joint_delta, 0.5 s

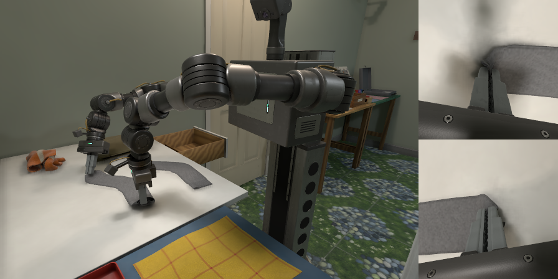R joints 76 34 -76 56 -62 8 -124, 709 -274 813, 30 47 -83, 80 -60 -5, 2. L joints 98 -3 -119 74 -60 17 -15, 568 14 809, 0 -6 -100, -7 -100 6, 3. Torso joints 657. Base. Camera 686 685 1235, -44 -83 -33, -88 47 0

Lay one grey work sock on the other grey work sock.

R505502501505494499504502 L507502504505495503502501 B500500500
